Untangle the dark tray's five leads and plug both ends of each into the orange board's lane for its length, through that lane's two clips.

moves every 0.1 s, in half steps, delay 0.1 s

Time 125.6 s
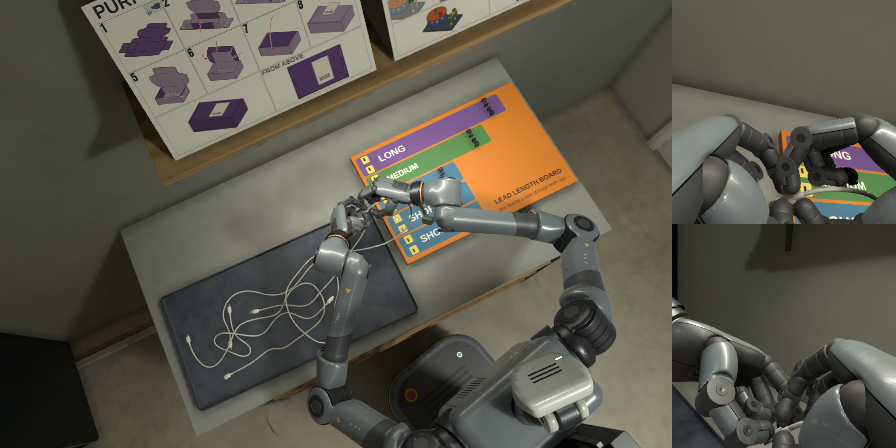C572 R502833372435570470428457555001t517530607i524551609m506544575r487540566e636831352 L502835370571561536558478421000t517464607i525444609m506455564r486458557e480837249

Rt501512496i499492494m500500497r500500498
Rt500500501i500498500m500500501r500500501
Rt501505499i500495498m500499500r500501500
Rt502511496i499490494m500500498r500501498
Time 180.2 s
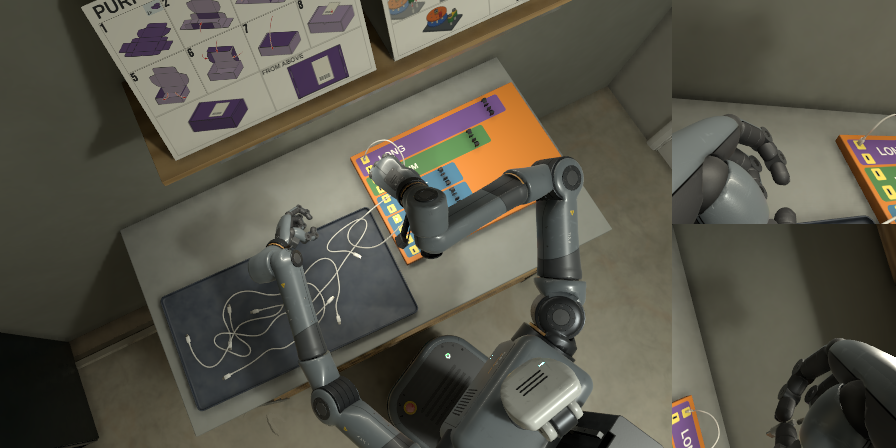C572 R518769372525585547420491559000t517536608i524553608m506545564r487542557e603767365 L466844364572564526547482414009t517471608i526435609m506456575r487460567e484821251

R513362499539498466500e485400443
R513364499538498468500e487414443
R514364501538500468500e481436450
R523368506541498467500e485454459
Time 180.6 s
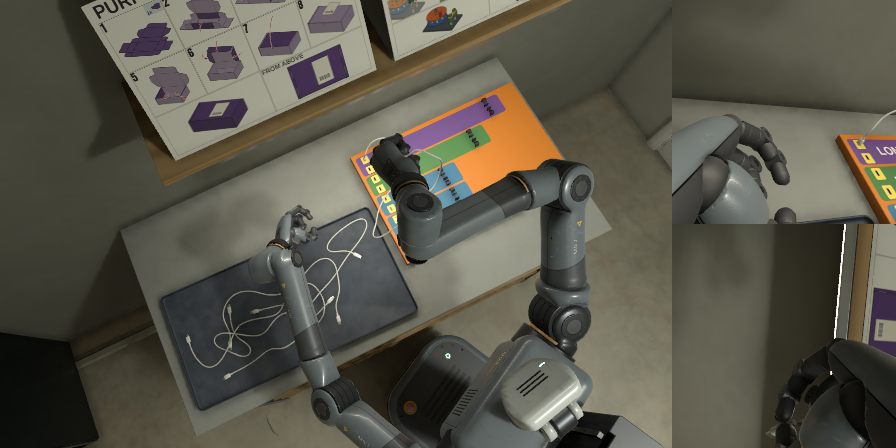C572 R522738372543559568417496556000t517536608i524553609m506545564r487542557e599745354 L466844364572564526547482414009t517471608i526435609m506456575r487460567e484821251

R532374512541498465500e499466469
R550382524536500469500e517474479
R572394536528504478500e535484490
R591412548518506486500e549496501
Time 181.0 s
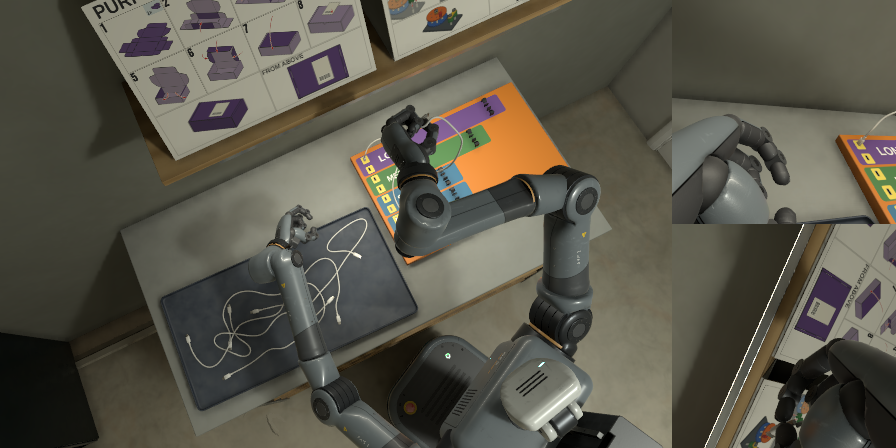C572 R529709376554526580417501555000t517536608i524553609m506545564r487542557e598737347 L466844364572564526547482414009t517471608i526435609m506456575r487460567e484821251

R604430557510506492500e558504508
R610442563507508496500e561512510 L500500500
R612450564507508496500e559516510
R613452562505508495500e557518509
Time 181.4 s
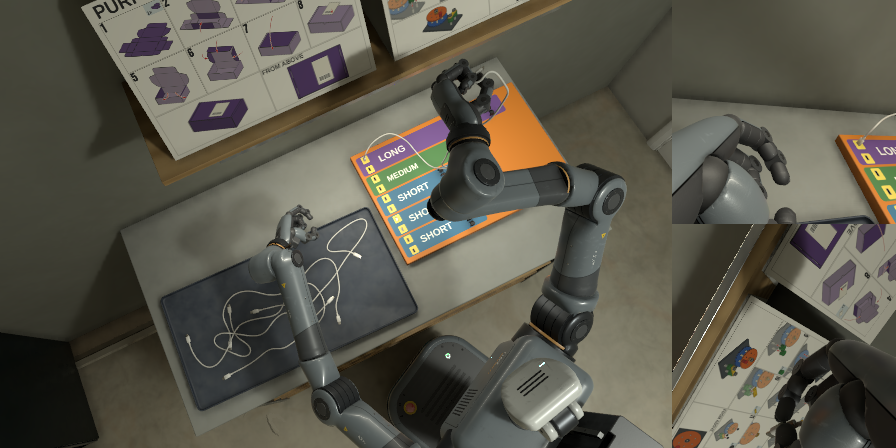C572 R552692388559514579420502560000t517536608i524553609m506545564r487542557e610737347 L466844364572564526547482414009t517471608i526435609m506456575r487460567e484821250

R613454562505508497500e550516506
R615454562507508497500e546518505
R616458565507508496500e542520504
R618472565505508495500e544524504
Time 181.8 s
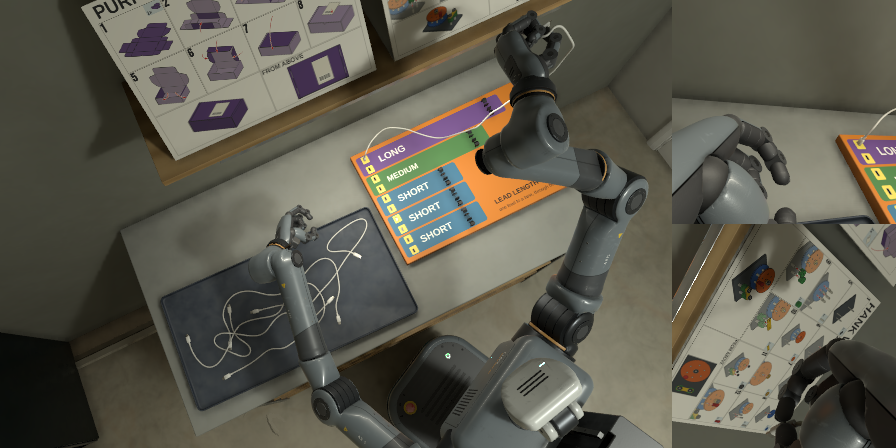C572 R577681401564509576423501564000t517536608i524553609m506545564r487542557e621741349 L466844364572564526547482414009t517471608i526435609m506456575r487460567e484821250

R621488564505508497500e548530507
R623506562502508499500e552538508
R622522560500508500500e554544507
R620538555500508502500
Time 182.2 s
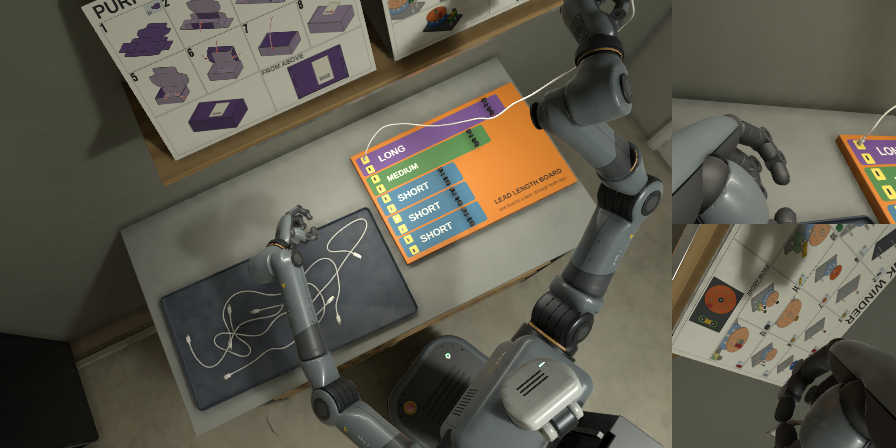C572 R604678415569506572427501569000t517536608i524553609m506545564r487542557e631747350 L466844364572564526547482414009t517471608i526435609m506456575r487460567e484821250

R617552552500508502500
R613558551500508502500
R613560551500508502500
R613560551500508502500
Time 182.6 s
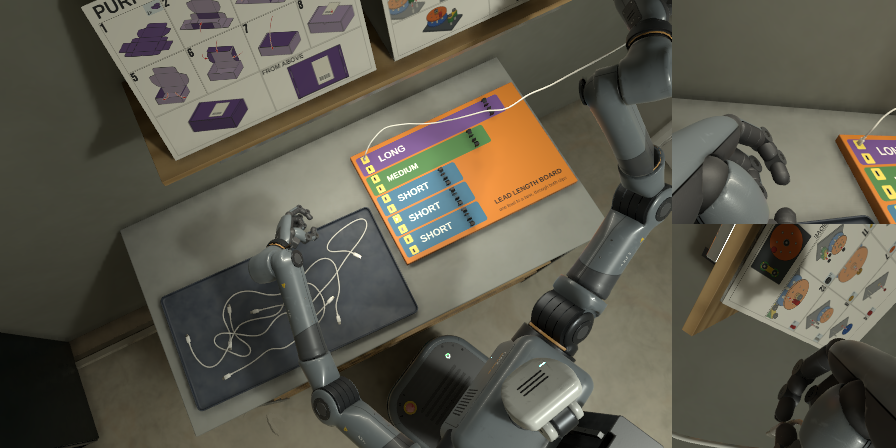C572 R628687425572507569431500573000t517536608i524553609m506545564r487542557e644760350 L466844364572564526547482414009t517471608i526435609m506456575r487460567e484821250

R613560551498508501500
R613560551498506501500
R613562553498506501500e525540491
R606570554499508504500e520540492
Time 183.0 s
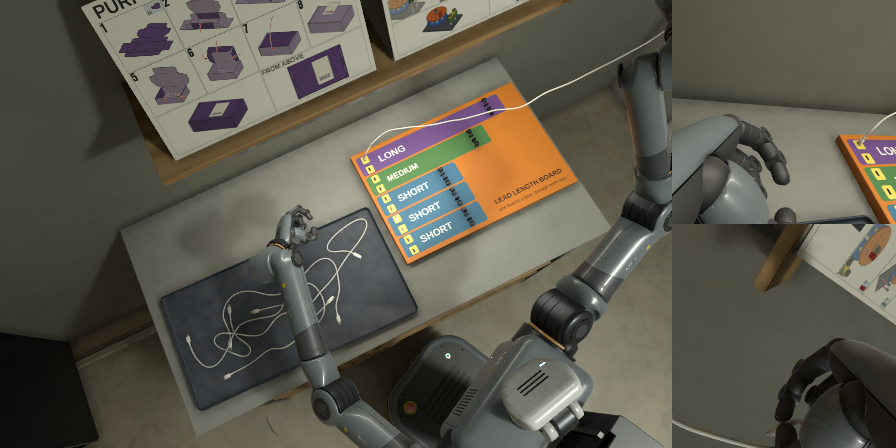C572 R656702438577509564436500577000t517536608i524553609m506545564r487542557e653770348 L466844364572564526547482414009t517471608i526435609m506456575r487460567e484821250

R598578554499508504500e521538489
R589588556498504501500e519536490
R579596556497502503500
R569604555497500505500
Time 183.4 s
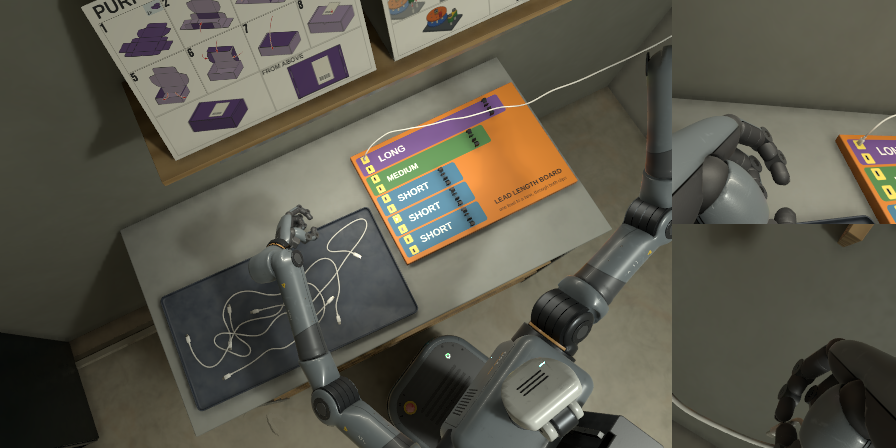C572 R679720450579512559440500580000t517536608i524553609m506545564r487542557e657778346 L466844364572564526547482414009t517471608i526435609m506456575r487460567e484821250

R559612555497500505500
R553616554497500505500
R551616555497500505500e505522497
R548608550497500505500e497514505
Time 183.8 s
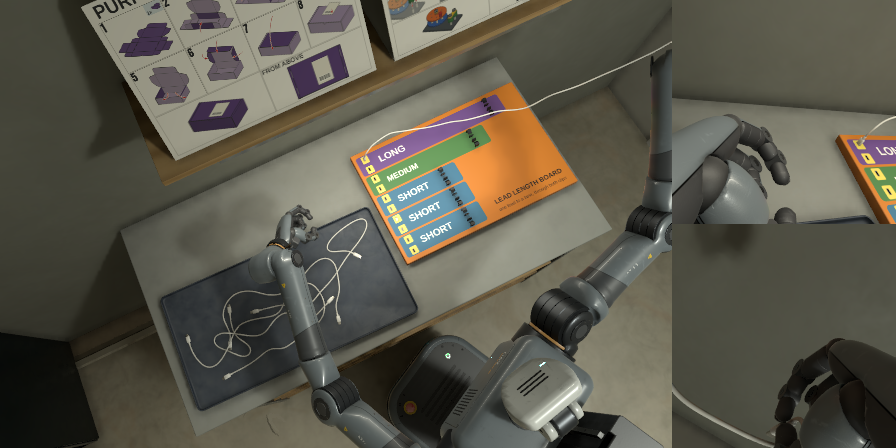C572 R693744462580517558441500581000t517536608i524553609m506545564r487542557e660784343 L466844364572564526547482414009t517471608i526435609m506456575r487460567e484821250

R540596547497498503500e491506510
R529574536497498503500
R519550523
R509526512
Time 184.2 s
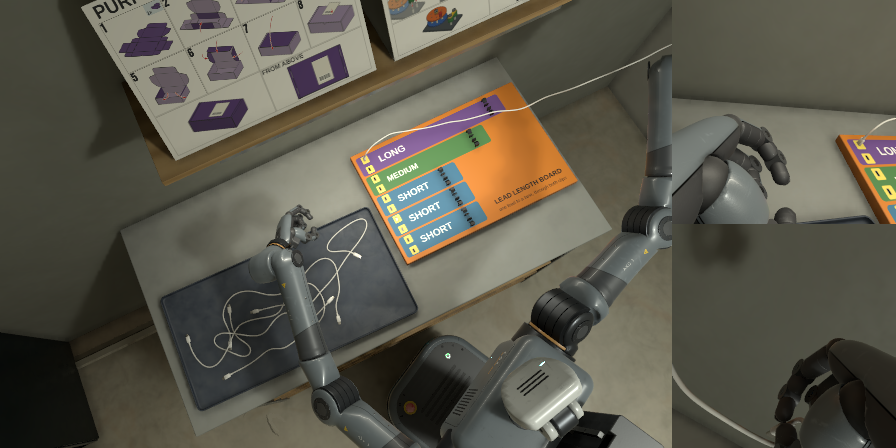C572 R703766471579520558441500581000t517536608i524553609m506545564r487542557e659786345 L466844364572565526547482414009t517471608i526435609m506456575r487460567e484821250

R503508503500500502500
hold
hold
hold
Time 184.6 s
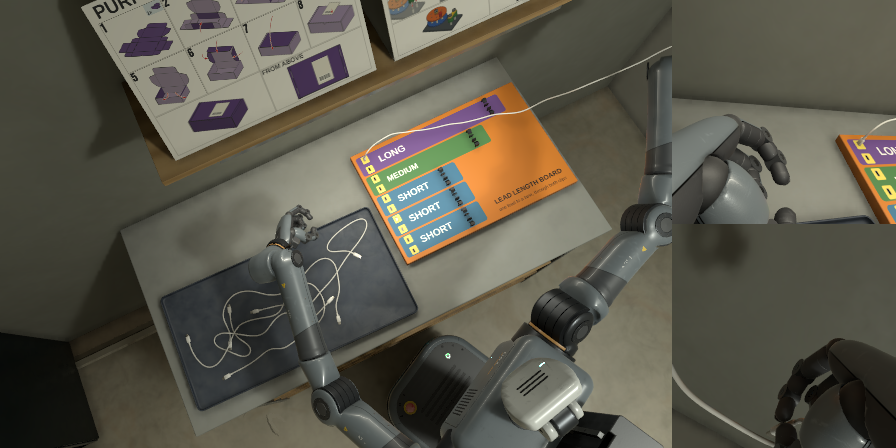C572 R704769473579521558441499581000t517536608i524553609m506545564r487542557e658785345 L466844364572564526547482414009t517471608i526435609m506456575r487460567e484821250

hold
hold
hold
R476504513500494500500
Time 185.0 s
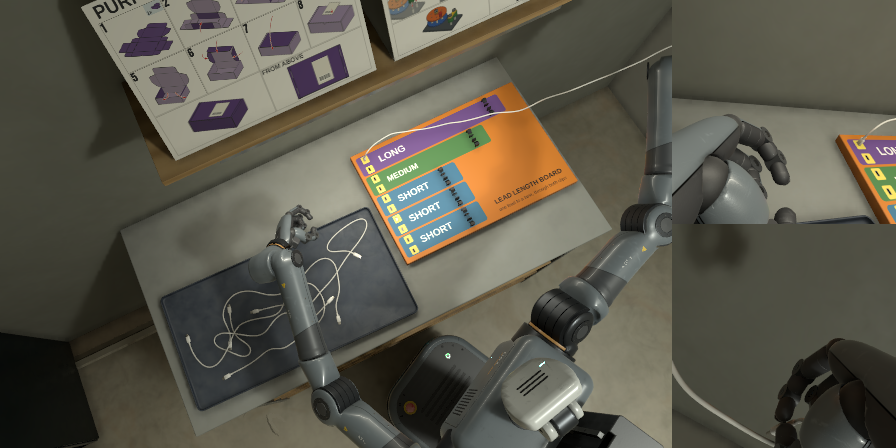C572 R704769473579521558441499581000t517536608i524553609m506545564r487542557e658785345 L466844364572564526547482414009t517471608i526435609m506456575r487460567e484821250

R448510529500488502500
R422516543498482501500
R406520552498476501500
R399526554498474501500e469452517
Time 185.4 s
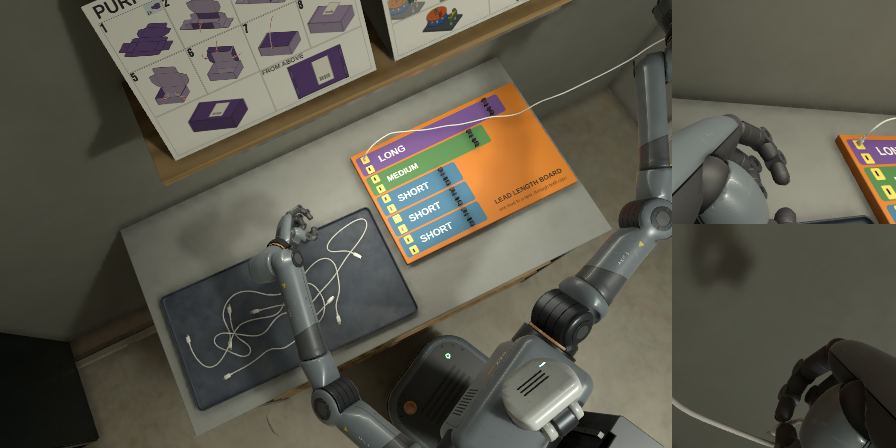C572 R691772481572523565433499574000t517536608i524553609m506545564r487542557e656782347 L466844364572565526547482414009t517471608i526435609m506456575r487460567e484821250

R400532550495476503500e460444523
R413540537493478504500
R430540527492480506500
R440544519490482508500e455478526
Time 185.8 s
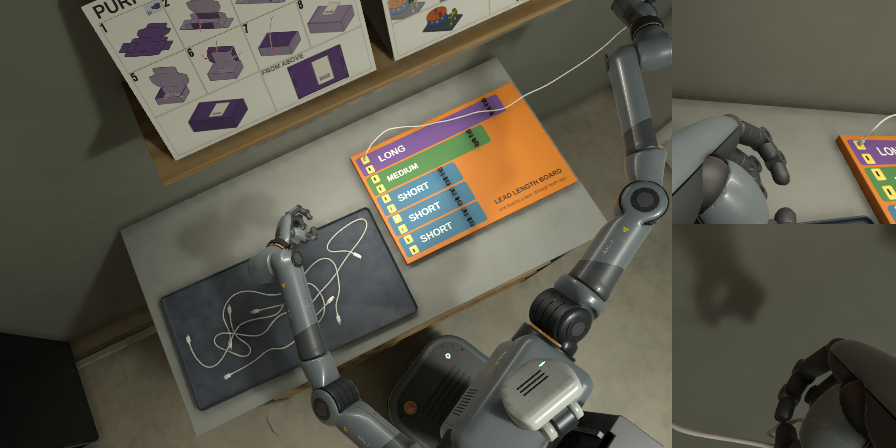C572 R673778490561525575422500563000t517536608i524553609m506545564r487542557e648772352 L466844364572564526547482414009t517471608i526435609m506456575r487460567e484821250

R430554516486480509500e452494530
R419572514483476510500
R418584497481474512500
R430588473474476512500
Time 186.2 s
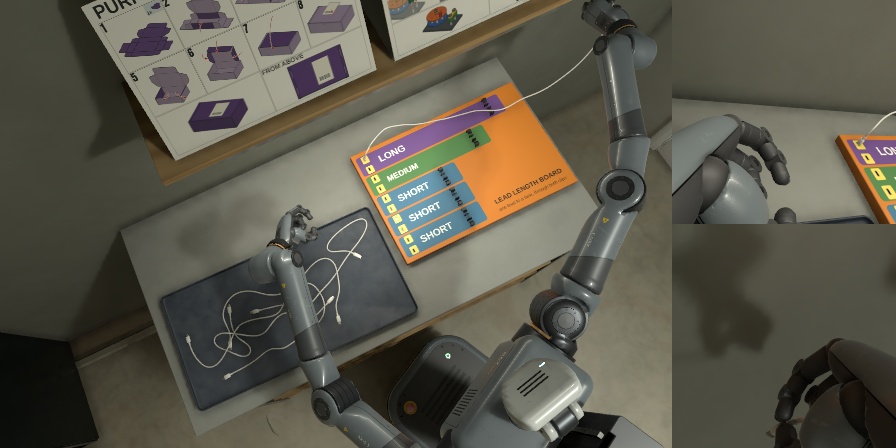C572 R655792495545537581413500549000t517536608i524553609m506545564r487542557e638770358 L466844364572564526547482414009t517471608i526435609m506456575r487460567e484821250

R451582447472480514500
R465578430471482512500
R471576421471484512500
R470576419471484512500
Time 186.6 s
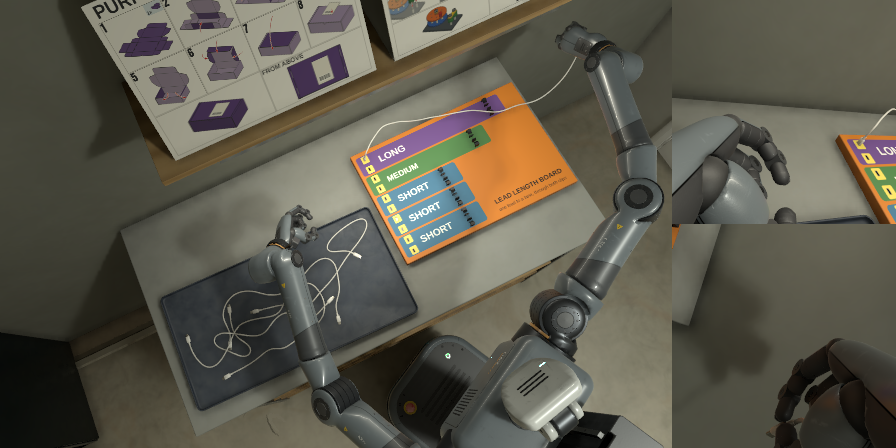C572 R644811484529556577406500535000t517536608i524553609m506545564r487542557e646772354 L466844364572564526547482414009t517471608i526435609m506456575r487460567e484821250

R464574419469484509500
R453566421469484509500
R438552424471480508500
R425540427475476502500
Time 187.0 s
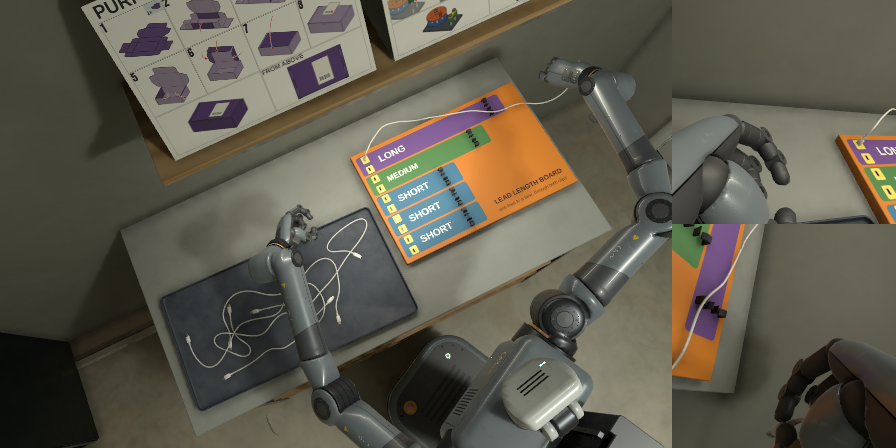C572 R634827467516573566403500524000t517536608i524553609m506545564r487542557e656773346 L466844364572564526547482414009t517471608i526435609m506456575r487460567e484821251

R414526430475476500500
R406516437477476501500
R403514440480476499500
R403512442480474499500
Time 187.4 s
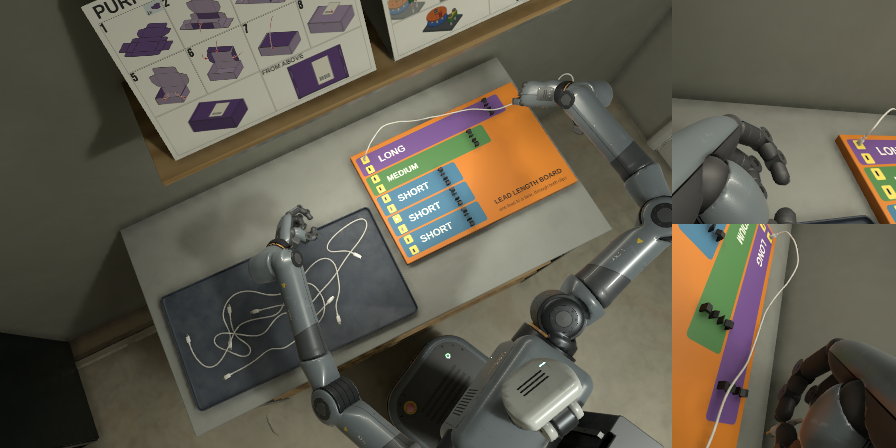C572 R614833452504584555400501505000t517536608i524553609m506545564r487542557e658773344 L466844364572564526547482414009t517471608i526435609m506456575r487460567e484821251

R403510442480474499500
R403510442480476499500
R402512444480476499500
R399512447480476499500
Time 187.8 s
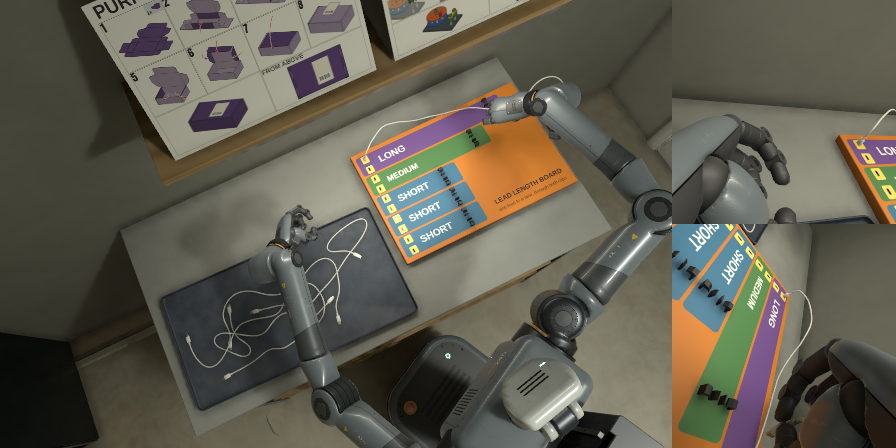C572 R594835441496590543401502488000t517536608i524553609m506545564r487542557e654772347 L466844364572564526547482414009t517471608i526435609m506456575r487460567e484821250

R398510453480482499500
R399510458482490500500
R398510463484498500500
R399510468484504498500
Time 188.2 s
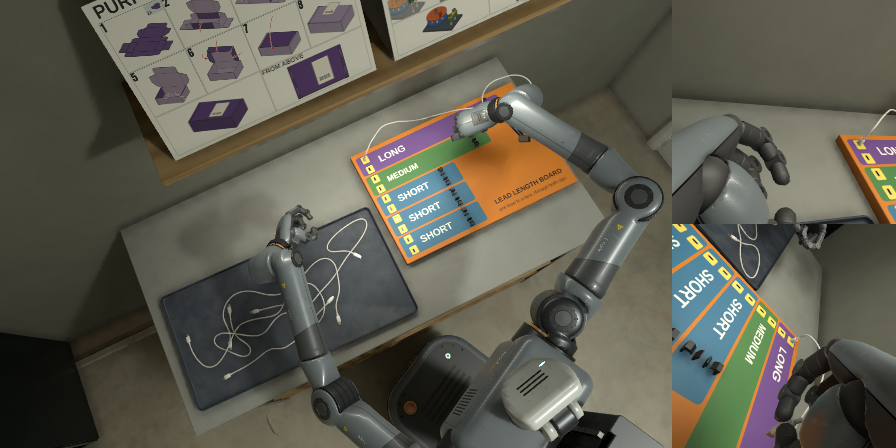C572 R572838430492595529403499475000t517536608i524553609m506545564r487542557e645771354 L466844364572564526547482414009t517471608i526435609m506456575r487460567e484821250

R398510472486506497500
R395508475486506497500
R394508477486506497500e426494528
R396510477488508497500e423494523
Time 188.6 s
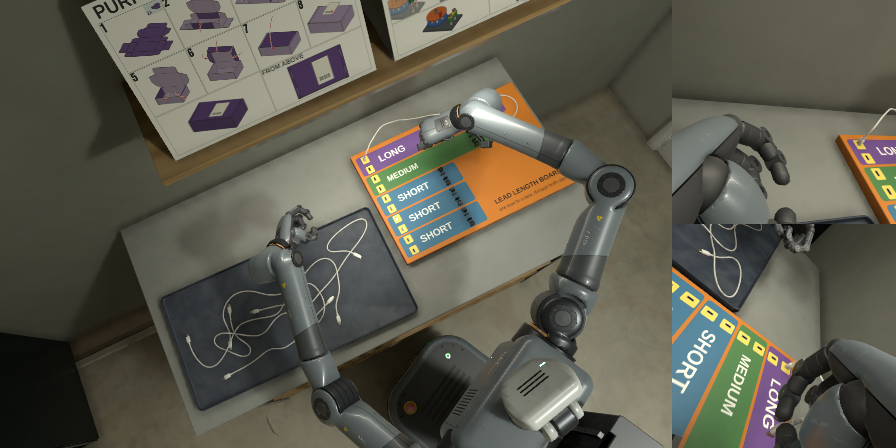C572 R549840423495598517402499478000t517536608i524553609m506545564r487542557e632771361 L466844364572565526547482414009t517471608i526435609m506456575r487460567e484821250

R397508476488508499500e419498520
R397510476486506499500
R398512478486506497500
R404516479488508497500
